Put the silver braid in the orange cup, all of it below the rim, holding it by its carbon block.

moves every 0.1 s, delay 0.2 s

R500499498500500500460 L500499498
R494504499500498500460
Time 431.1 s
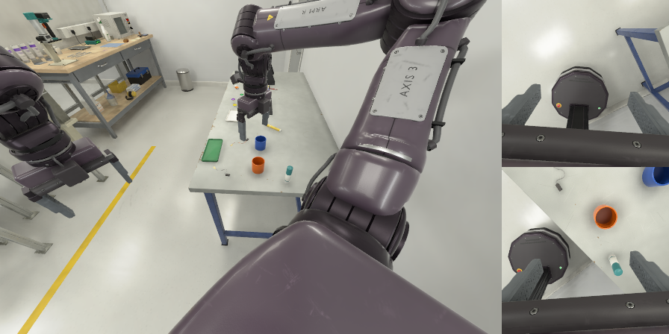C547 R499583373500600500564500577110e557501325 L410580303500600500564500576110e412503227

R485513501500495500460
R475523502500492500500
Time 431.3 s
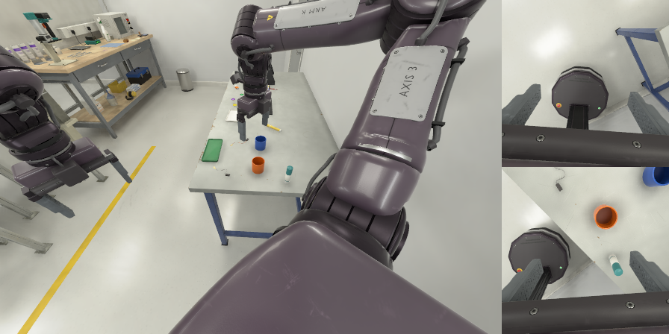C547 R498583373500600500564500577110e556501325 L409580303500600500564500576110e412504227

R468530503501490500500
R466534504501489500460
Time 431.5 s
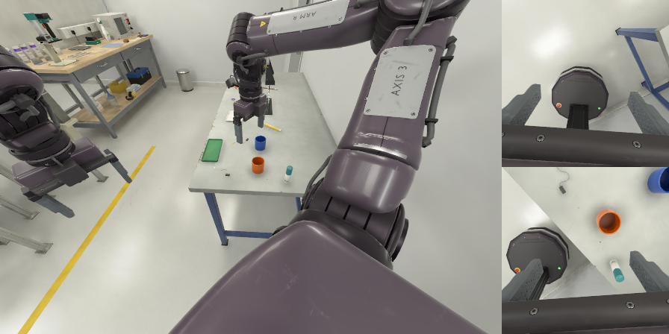C547 R494587374500600499560500580108e553502327 L409580303500600500564500576110e412503227

R467536504500489501460
R471539502500489501460
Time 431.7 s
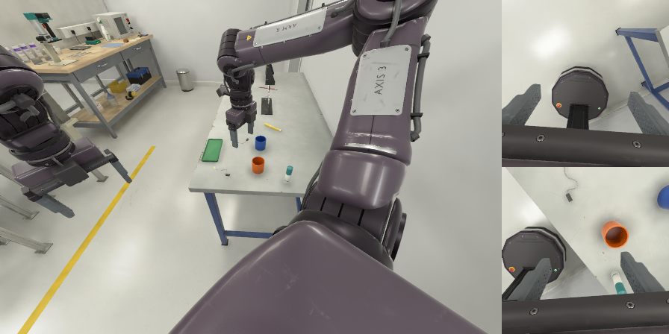C547 R487595375501600500553500585080e547503330 L409580303500600500564500576110e412503227

R474542502501488501465e470520517
R478544502501488501500e474525517
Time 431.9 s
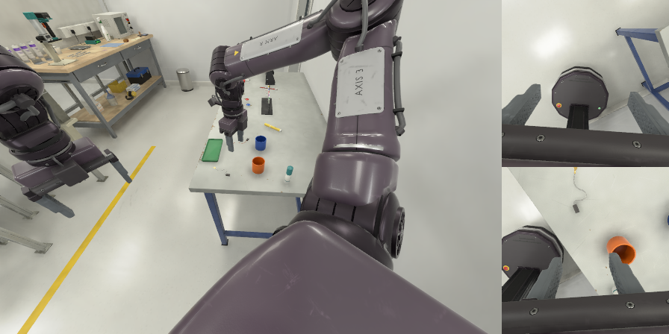C547 R480604376501600499546500589051e540505334 L410580303500600500564500576110e413503227

R483546501501488501500 L501500498
R488544501501489501500
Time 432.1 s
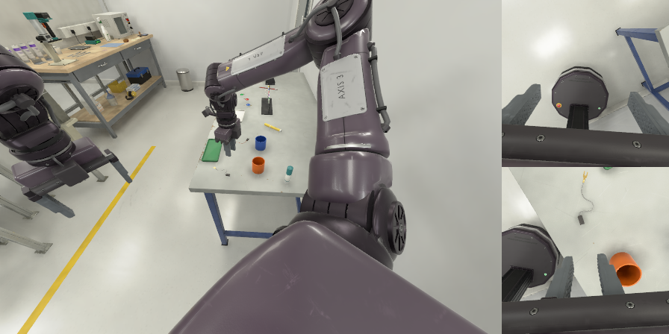C547 R474613376501600500538500593023e533509337 L410580303500600500565500576110e412503227

R492539500501491501500
R497531499500493501500
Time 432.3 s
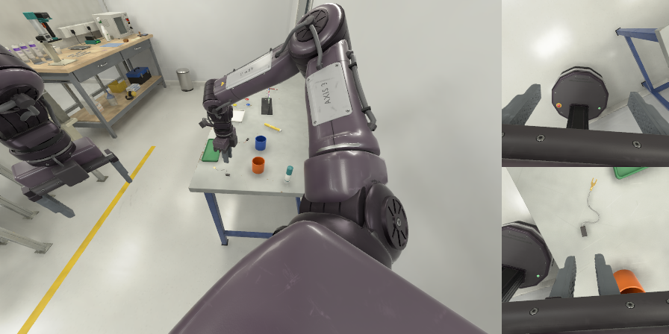C547 R471624377501600500529500596023e528514340 L410580303500600500564500576110e412503227

R499522499500495501500
R500513499501497500500
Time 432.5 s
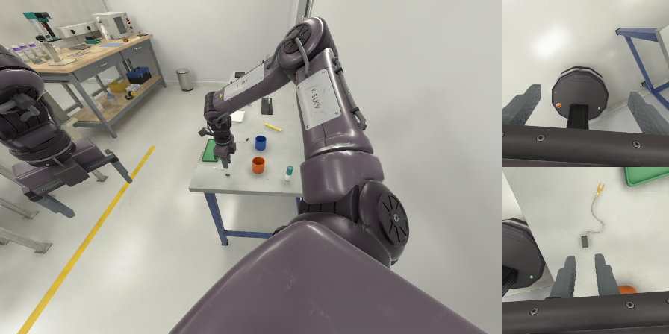C547 R470632377500600500523500597023e524518342 L410580303500600500564500576110e413503227

hold
hold
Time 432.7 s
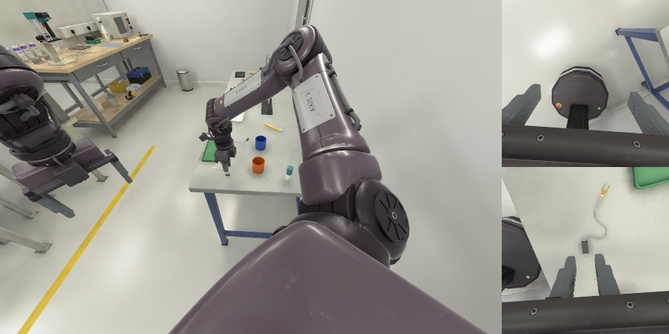C547 R469637377500600500520500598023e522521343 L410580303500600500564500576110e412503227

hold
hold
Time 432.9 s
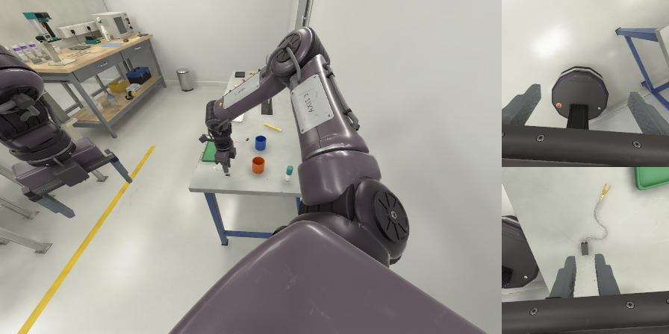C547 R469637377500600500519500598023e521522343 L410580303500600500564500576110e412503227

hold
R501498498
R501498497
hold
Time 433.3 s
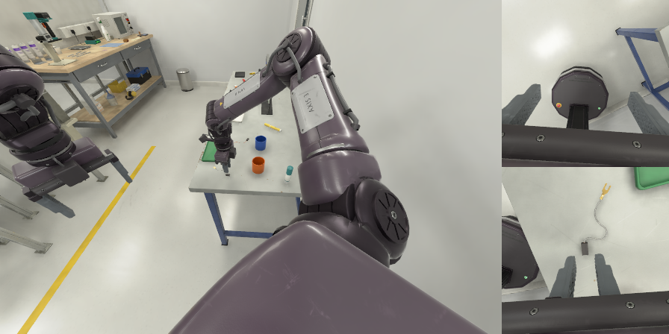C547 R469637377500600500519500598023e522522343 L410580303500600500564500576110e412503227

R501498498
hold
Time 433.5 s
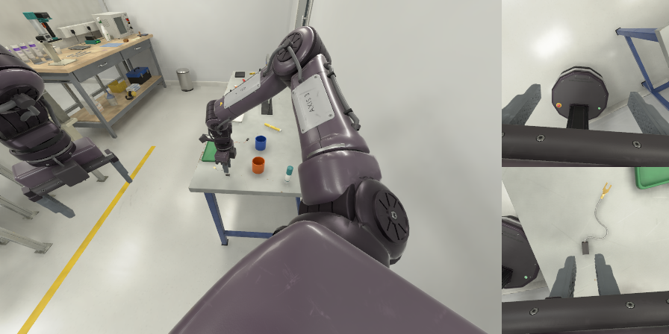C547 R469637377500600500519500598023e522522343 L410580303500600500564500576110e412503227

R500501499
R500510499
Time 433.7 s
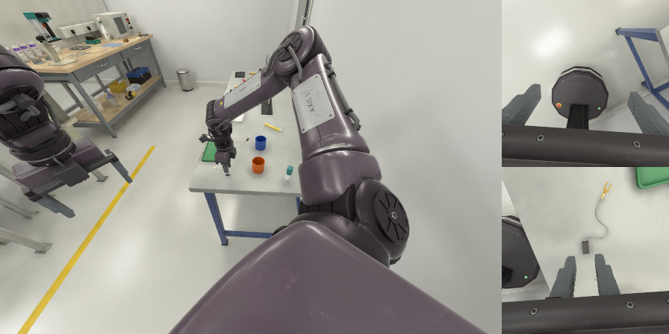C547 R469637377500600500519500598023e522521343 L410580303500600500564500576110e412503227

R500519499
R500520499
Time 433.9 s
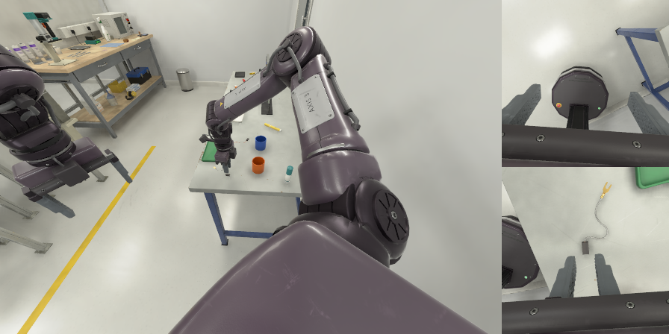C547 R469638377500600500519500598023e522522343 L410580303500600500564500576110e412503227

R500516499500500501500
R500511499
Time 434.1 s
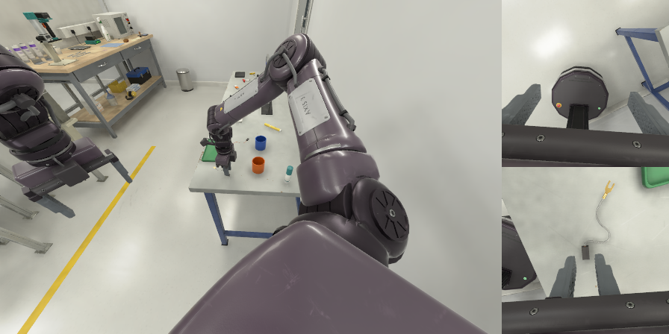C547 R469643377501600500519500598023e520524344 L410580303500600500564500576110e412503227

R500506499
hold
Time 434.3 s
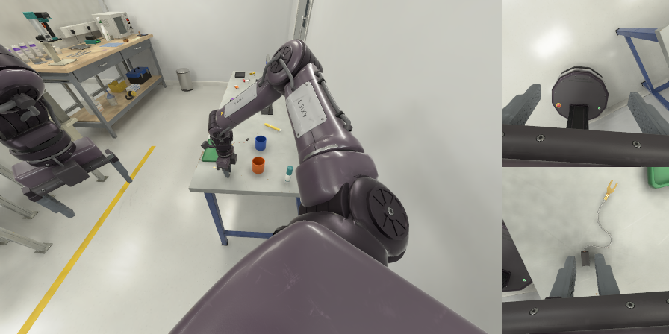C547 R469647377500600500519500598023e520527345 L410580303500600500564500576110e413503227

R500499498
R500499498500500500477
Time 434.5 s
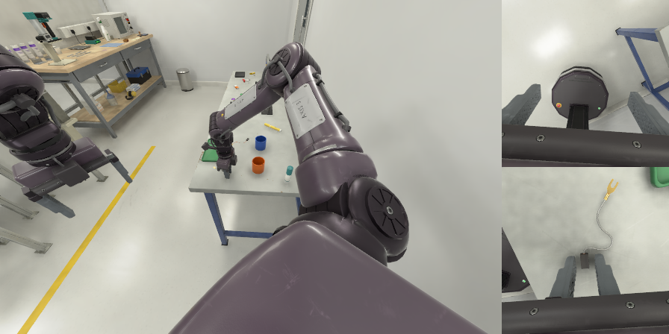C547 R469648377500600500519500598023e519528345 L410580303500600500564500576110e412503227

R501499499
hold
hold
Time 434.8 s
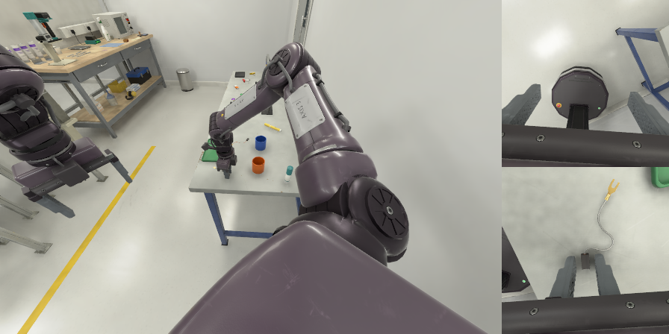C547 R469648377500600500519500598023e519528345 L410580303500600500564500576110e412503227

hold
hold
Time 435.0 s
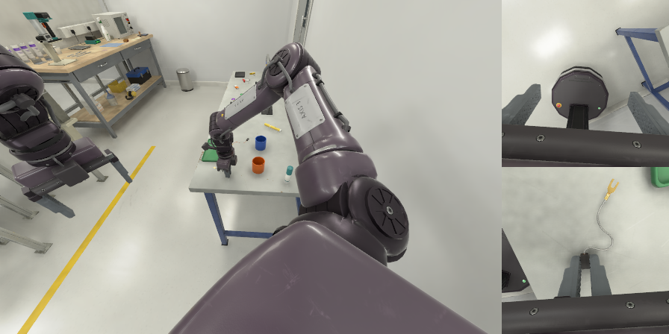C547 R469648377500600500519500598009e519528345 L410580303500600500564500576110e412503227

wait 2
R500494498
R500488498
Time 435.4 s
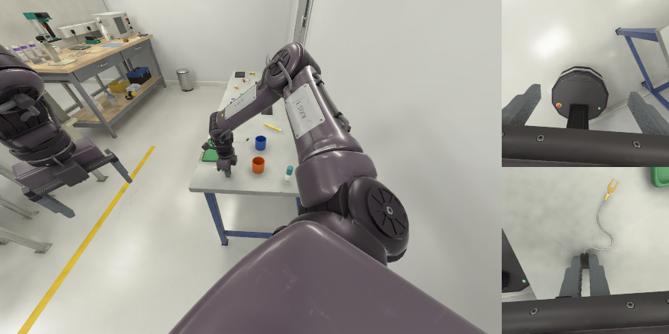C547 R469648377500600500519500598009e519528345 L410580303500600500564500576110e412503227

R500481499
R501474499500500499500
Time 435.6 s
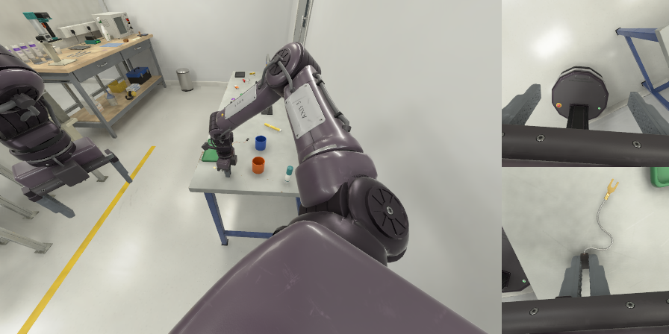C547 R469647377500600500519500598009e519527345 L410580303500600500564500576110e412503227

R501467498
R501463498
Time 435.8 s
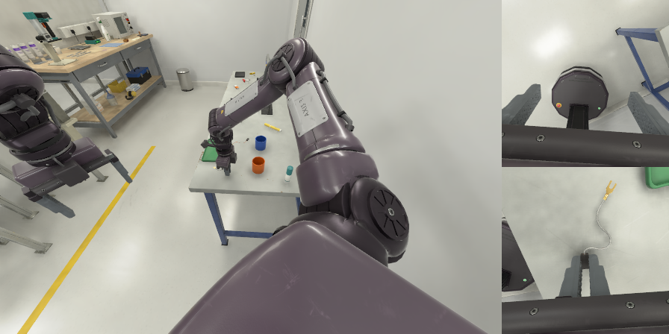C547 R469643377499600500519500598009e521525344 L410580303500600500564500576110e412503227

R501461499
R503460499
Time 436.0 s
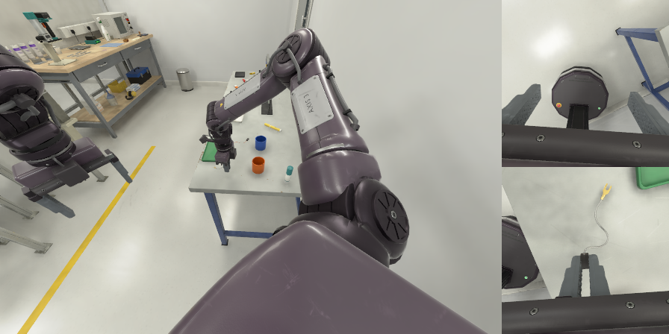C547 R469636377500600500519500598009e522521343 L410580303500600500564500576110e412503227

R508460499
R514462499
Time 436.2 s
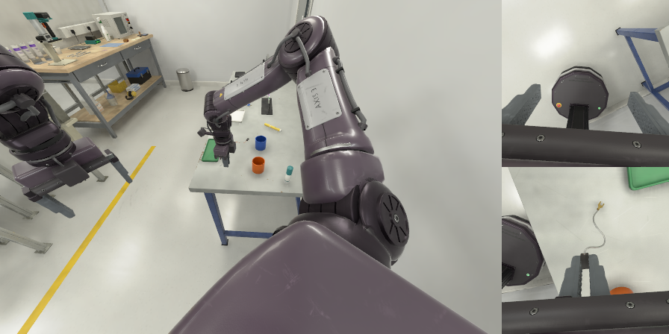C547 R469628377500600500519500598009e525517342 L410580303500600500564500576110e412503227

R522466500e523493496
R529471500
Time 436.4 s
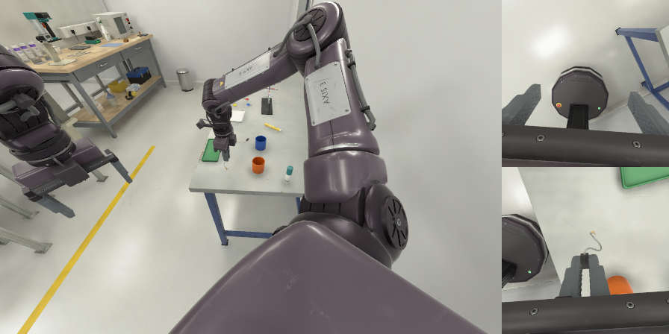C547 R471619377500600500519500598009e528513339 L410580303500600500564500576110e413503227

R536479501
R541487501
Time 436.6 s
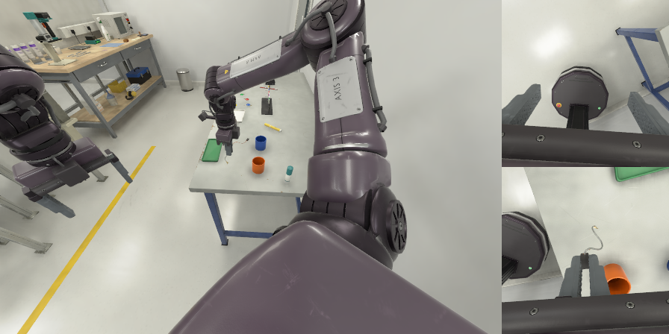C547 R476611378500600500519500598009e535511338 L410580303500600500564500576110e413503227

R543493501e529500492
R542497501e527501491
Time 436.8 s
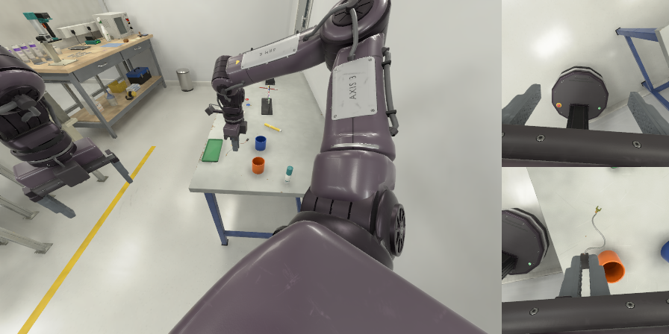C547 R483607378500600500519500598009e542510337 L410580303500600500565500576110e412504227

R538499501e524504493
R532500500e519504494
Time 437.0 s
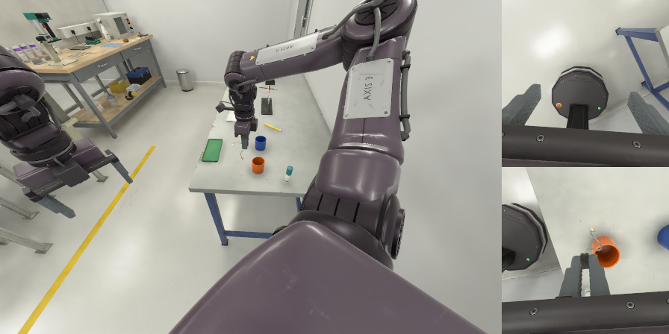C547 R493605379500600500519500598009e550510335 L410580303500600500564500576110e412504227

R524499500
R517499500
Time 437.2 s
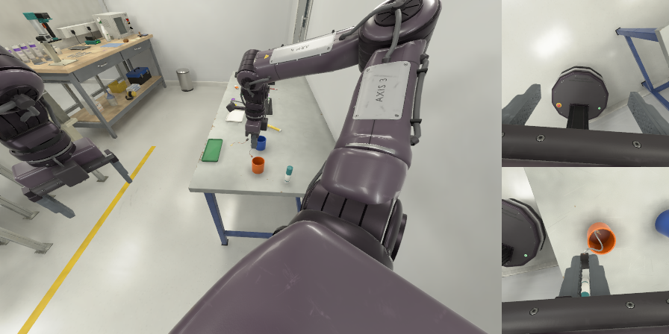C547 R501605379500600500519500598009e556511333 L410580303500600500564500576110e412504227

R509499499
R504499499
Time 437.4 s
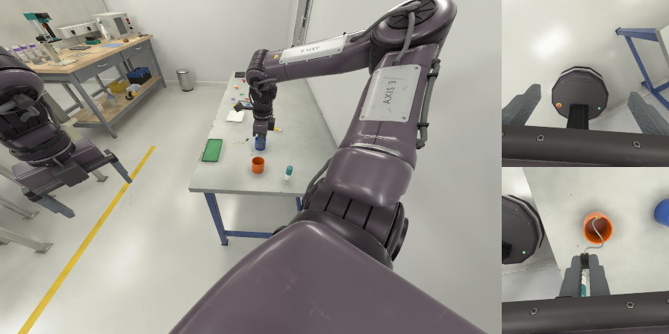C547 R507605380500600500519500598009e560512331 L409580303500600500564500576110e412504227

R502499498
hold
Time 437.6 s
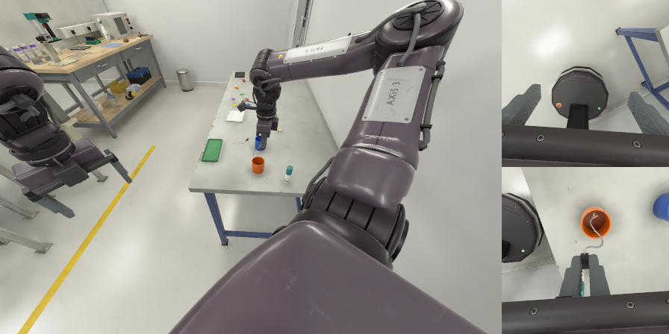C547 R509605380500600500519500598009e561512331 L409580303500600500564500576110e412504227

hold
hold
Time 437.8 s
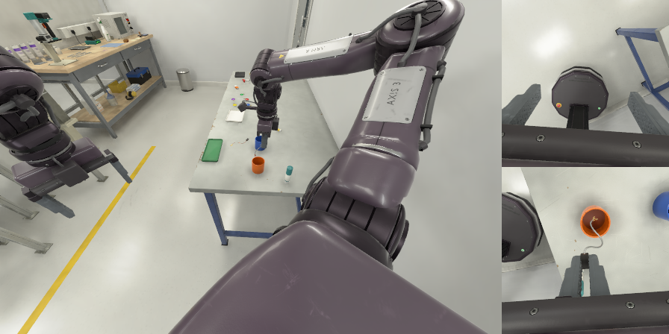C547 R509605380500600500519500598009e561512330 L409580303500600500564500576110e412504227

hold
hold
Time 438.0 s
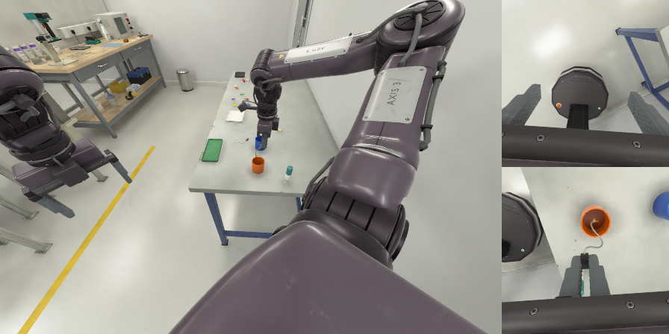C547 R509605380500600500519500598009e561512330 L409580303500600500564500576110e412504227

hold
hold
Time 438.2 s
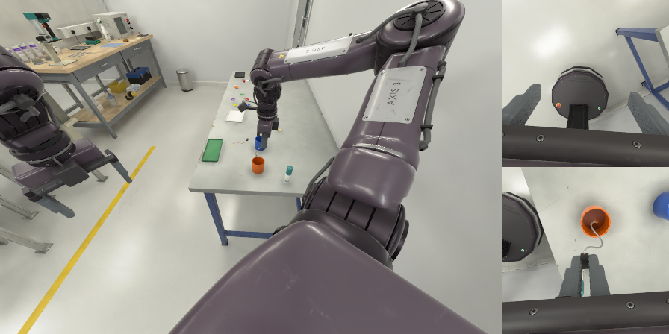C547 R509605380500600500519500598009e561512330 L410580303500600500564500576110e412504227

hold
hold
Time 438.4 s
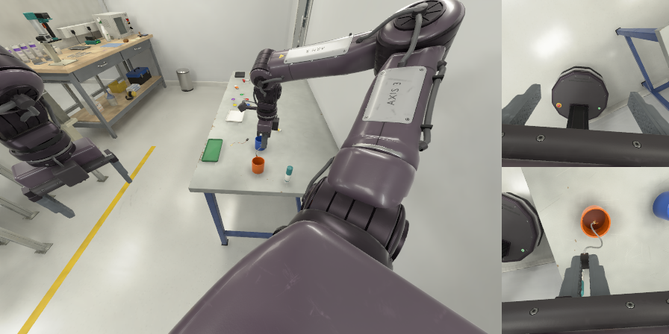C547 R509605380500600500519500598009e561512330 L410580303500600500564500576110e412504227

R502501498
R503504498
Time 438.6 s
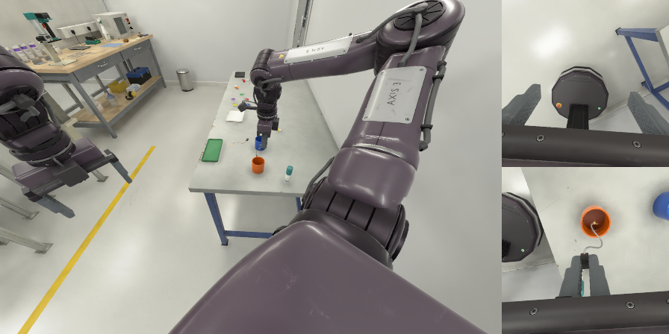C547 R509605380500600500519500598009e561512330 L410580303500600500564500576110e412504227

R503508498501500501500
R503511498
